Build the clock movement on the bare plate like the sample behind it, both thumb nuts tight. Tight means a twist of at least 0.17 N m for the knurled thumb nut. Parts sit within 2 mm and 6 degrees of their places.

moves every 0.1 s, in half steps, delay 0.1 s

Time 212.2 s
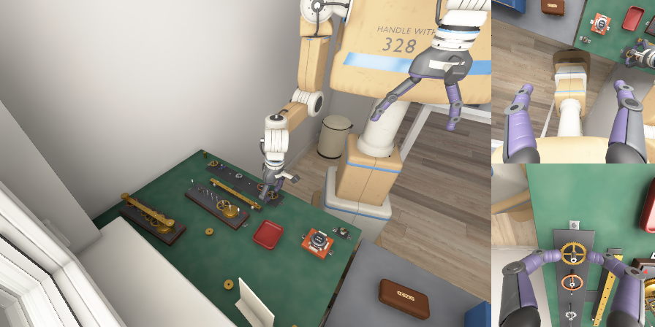C541 R518651384500600500438500422034t500475630i500526630e552589441 L589564361500600500405500531126t500575646i500426647e640484349

Rt500502499i500496499
R502498501
Rt500504500i500495499
hold
hold
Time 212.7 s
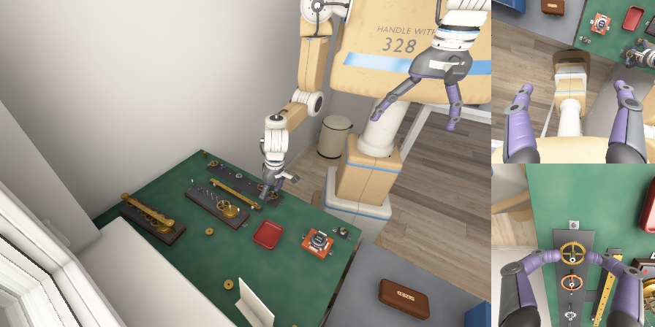C541 R518651384500600500438500422033t500474629i500524630e552589440 L589564361500600500405500531126t500575646i500426647e640484349

Rt500503499
hold
hold
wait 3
R502496501
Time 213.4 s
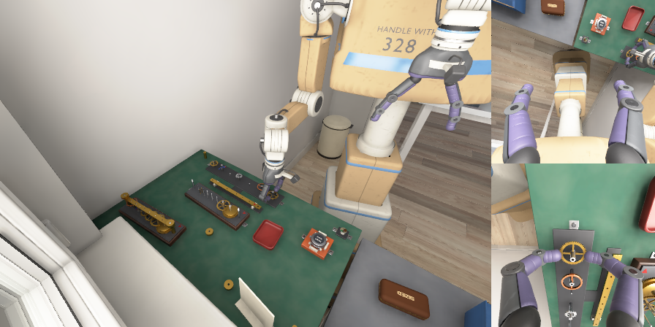C541 R518650384500600500438500422032t500475630i500524630e552589440 L589564361500600500405500531126t500575646i500426647e640484349

R502490501
R503480499
R503462499
R502448501t500503499i500496499
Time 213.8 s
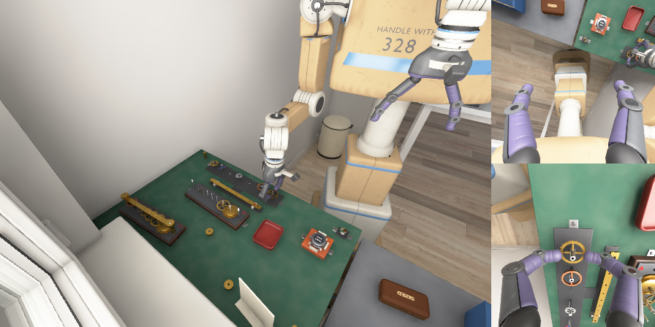C541 R517648383500600500438500422030t500476630i500522630e553589440 L589564361500600500405500531126t500575646i500426647e640484349

R493442500
R481448497e506494457
R462460492
R444476491
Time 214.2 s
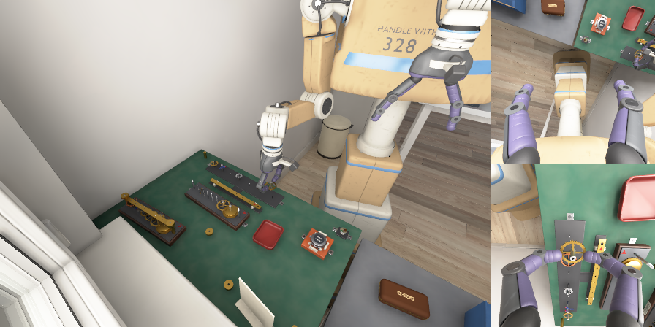C541 R514637383500600499438499422030t500476630i500522630e557588433 L589564361500600500405500531126t500575646i500426647e640484349

R428486490
R419494486
R414496486
R416496487
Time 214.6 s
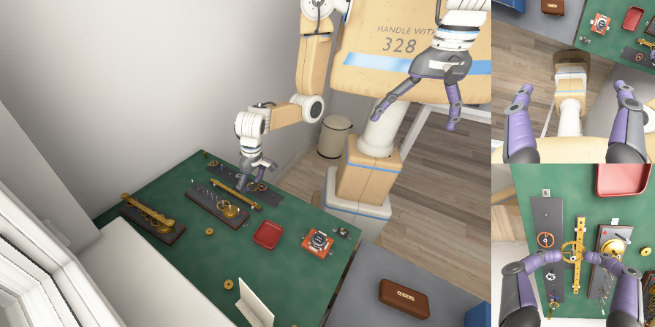C541 R498635380501600500438500422030t500476630i500523630e547587425 L589564361500600500405500531126t500575646i500426647e640484349

R414494486499498502500
R416494487
R425494488
R442496491
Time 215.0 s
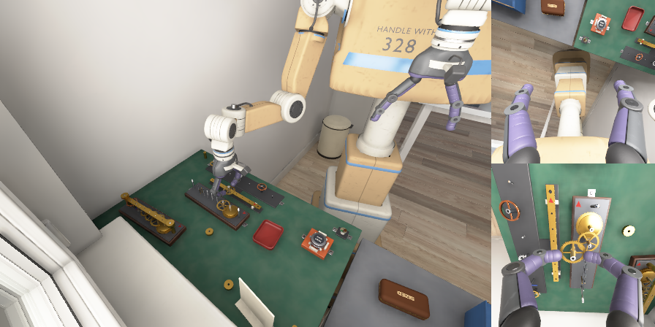C541 R479635376501600500438500421030t500476630i500523630e530582420 L589564361500600500405500531126t500575646i500426647e640484349

R459500493
R478502498
R491504499
R500502500
